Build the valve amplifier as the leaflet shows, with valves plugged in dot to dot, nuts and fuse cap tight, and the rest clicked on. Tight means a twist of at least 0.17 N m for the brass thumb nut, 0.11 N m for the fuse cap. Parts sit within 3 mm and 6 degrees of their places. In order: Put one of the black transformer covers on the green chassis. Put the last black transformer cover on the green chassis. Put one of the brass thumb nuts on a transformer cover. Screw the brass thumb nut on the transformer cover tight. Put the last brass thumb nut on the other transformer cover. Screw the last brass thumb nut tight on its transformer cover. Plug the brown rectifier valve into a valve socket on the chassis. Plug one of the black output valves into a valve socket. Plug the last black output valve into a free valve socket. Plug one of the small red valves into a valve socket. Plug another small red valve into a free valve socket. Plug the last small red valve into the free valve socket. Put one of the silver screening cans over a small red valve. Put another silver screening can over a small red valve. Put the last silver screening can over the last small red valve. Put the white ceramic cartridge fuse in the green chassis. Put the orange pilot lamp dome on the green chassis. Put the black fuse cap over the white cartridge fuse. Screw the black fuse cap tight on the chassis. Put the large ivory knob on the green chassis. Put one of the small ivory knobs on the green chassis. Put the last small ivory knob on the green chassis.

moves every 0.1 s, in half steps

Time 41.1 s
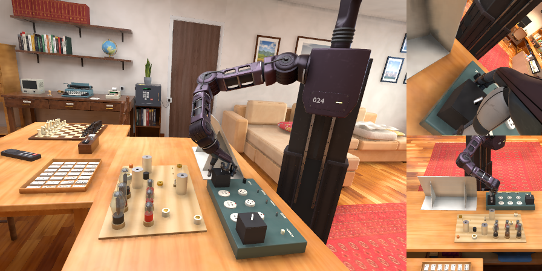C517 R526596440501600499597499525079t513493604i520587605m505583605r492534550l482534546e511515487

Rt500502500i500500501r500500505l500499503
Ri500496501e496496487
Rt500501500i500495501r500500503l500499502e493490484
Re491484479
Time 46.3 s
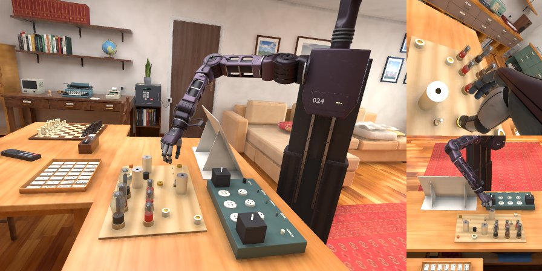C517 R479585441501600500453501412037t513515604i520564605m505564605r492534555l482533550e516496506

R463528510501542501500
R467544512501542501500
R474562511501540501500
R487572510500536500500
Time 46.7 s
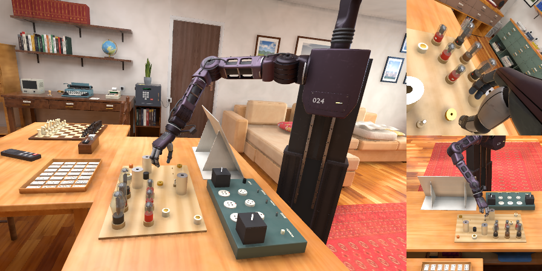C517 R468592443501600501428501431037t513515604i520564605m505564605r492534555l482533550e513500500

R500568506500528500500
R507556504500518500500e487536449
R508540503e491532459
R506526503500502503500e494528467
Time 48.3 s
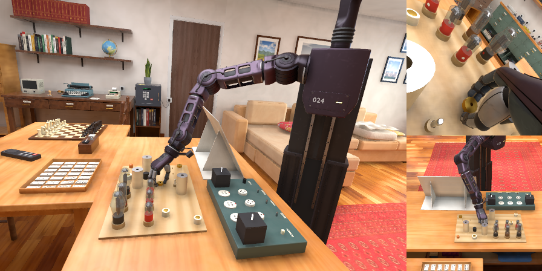C517 R467612443500600500419500441026t513520604i520558605m505558605r492534555l482533550e512513489

Rt500503500i500496500m500495500
Rt500503500i500496500m500495500
Rt500504500i500496500m500499500
Rt500499500i500495500
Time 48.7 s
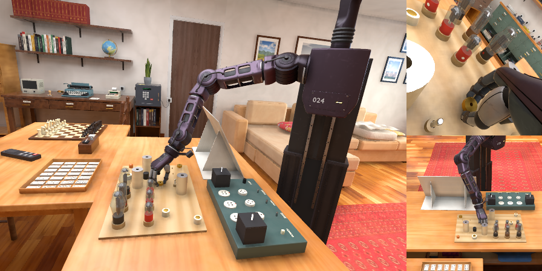C517 R467612443500600500419500441020t513521605i520554606m505554606r492534555l482533550e512513489

Rt500504499i500499499m500497498
Rt501510498i499497499m500494498r500500498l500500498
Rt501512497i499497499m500494498
Ri499496499r500500497l501500498
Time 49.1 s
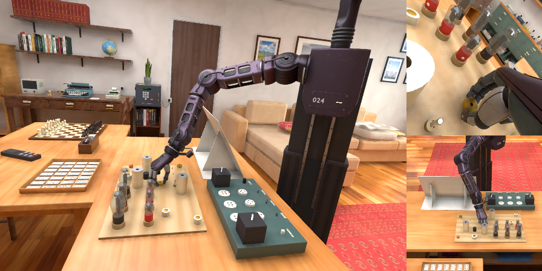C517 R467612443500600500419500441018t513523604i520553605m505553605r492534554l482533548e512513489

Ri499495498m500494498l501500498
R506498503r500500498
R506490503r500500498l500500498
R506482503
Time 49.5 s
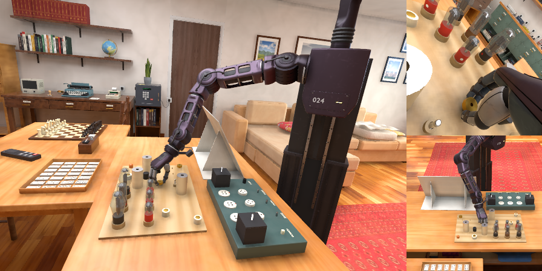C517 R466611443500600500419500441018t513523604i520553605m505553605r492534551l482533546e511512490

R508476503i500496499r500500498l500500498
R510466502500498500500
R513452499500494500500r500500498l500501498
R522444488499486499500
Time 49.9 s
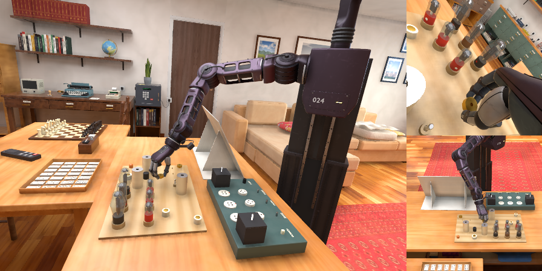C517 R467604442500600500420500440018t513523604i520553605m505553605r492533549l482533544e511507493

R532444473500472497500
R542454457500462497500t500511497i499495499m500493497r500501499l500501499
R550470448500458500500t500513497
R555486445500458500500t501514496i499494498m500492497
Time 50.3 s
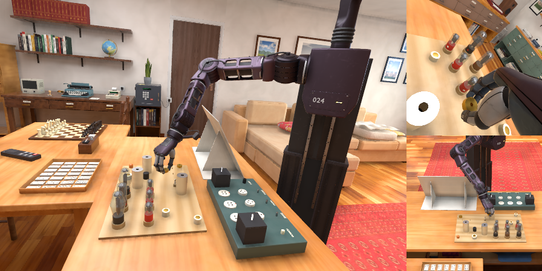C517 R473593434500600500436500423018t513523604i520553605m505553605r492534548l482535543e512501496

R558492442500458497500r499501499
R560494444500458497500m499492497
R561494445500458500500r500501499e487502454
R564492448499456501500e488502459
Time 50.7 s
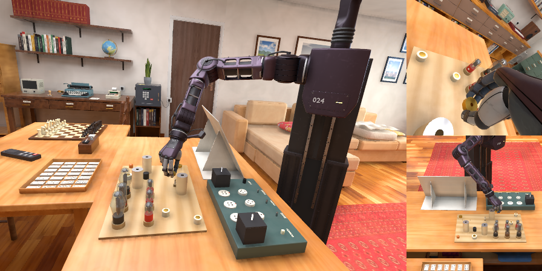C517 R482590422501600500464501407017t513523604i520553605m505553605r492535547l482535543e510501491

R562490449497456500500e491508462
R559486449497458500500e491510462
R559488452500458500500t501515496r499501500e494518464
R558484454501458501500e494518464
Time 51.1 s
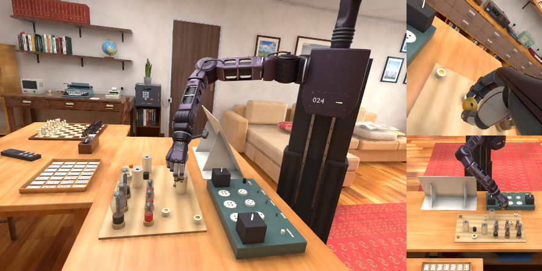C517 R490589412501600500493500400017t513523604i520553605m505553605r491536547l482535543e509502486

R555486459501460501500
R551486460500460503500m500491497
R549488462500460500500
R546490462500458500500
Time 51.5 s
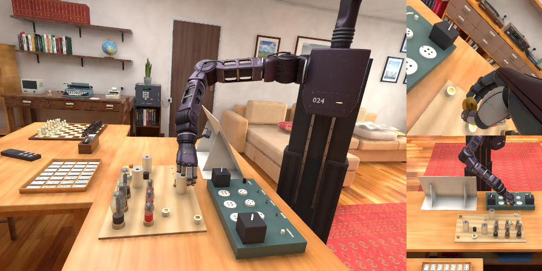C517 R499587404501600500521499402017t513523604i520553605m505553606r491536547l482535543e508504481

R545490463501458501500
R545490466501458501500
R543490467500460500500
R543492467500460500500
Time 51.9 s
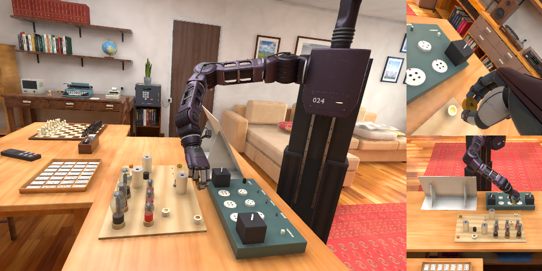C517 R507585396501600500548499412017t513523604i520553605m505553606r491536547l482535543e507506473

R542492469501460501500
R543492470501458501500e503512442
R540490470499458501500e505510441
R542492471499460501500
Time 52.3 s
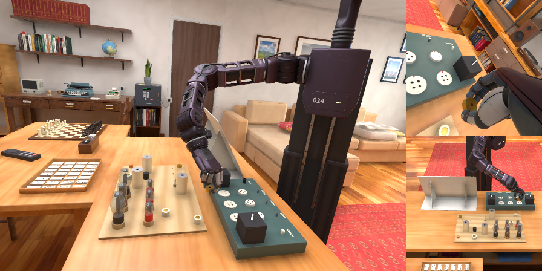C517 R514583390500600499571499430017t513523604i520553605m505553606r491536547l482535543e508508464

R540492473500460500500
R542494474501460501500
R542492474501458501500
R540492476501460501500
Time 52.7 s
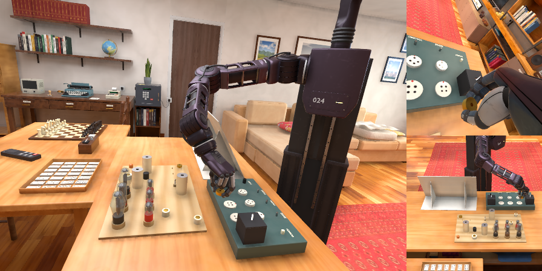C517 R521582384500600500588500453017t513523604i520553605m505553606r491536547l482535543e509510454

R540492476500460500500
R540492476500458500500
R542494477500458500500e523506431
R540494479501460501500e525500430
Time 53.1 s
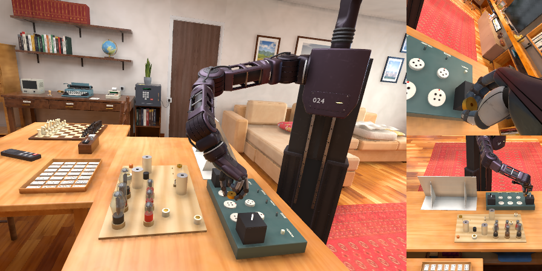C517 R529581379501600500598499480017t513523604i520553605m505553606r491536547l482535543e512511444

R540494479500460503500e527502433
R539494480500458503500
R539496480500458500500
R540498481500460500500e537504435
